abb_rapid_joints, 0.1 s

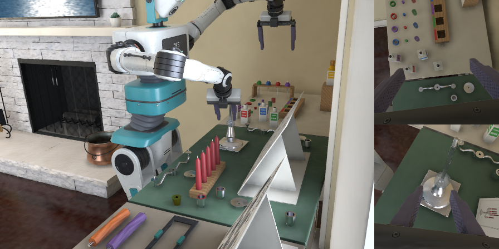R joints 94 29 -110 114 -75 38 -32, 337 60 937, -15 59 -79, 97 26 0, 53. L joints 143 44 -131 90 -75 104 122, 457 401 1182, -1 39 -92, 100 3 0, 128. Torso joints 398. Base. Camera 857 -1291 1426, -44 83 -34, 89 45 -5
T_ROB_R: MoveAbsJ [93.8,29.0,-109.5,113.7,-74.5,38.2,-31.9], vmax, fine, tool0;
T_ROB_R: g_MoveTo 52.8;
T_ROB_L: MoveAbsJ [143.1,44.5,-131.0,90.1,-74.7,104.4,121.8], vmax, fine, tool0;
T_ROB_L: g_MoveTo 128.0;
Set_torso [397.5];
Set_base [0.0,0.0,0.0];

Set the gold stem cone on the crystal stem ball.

T_ROB_R: MoveAbsJ [98.5,36.3,-111.3,120.3,-73.7,42.1,-32.7], vmax, fine, tool0;
T_ROB_L: MoveAbsJ [143.1,44.6,-131.0,90.4,-74.8,104.2,121.9], vmax, fine, tool0;
Set_torso [399.2];
Set_base [-0.1,0.0,0.0];
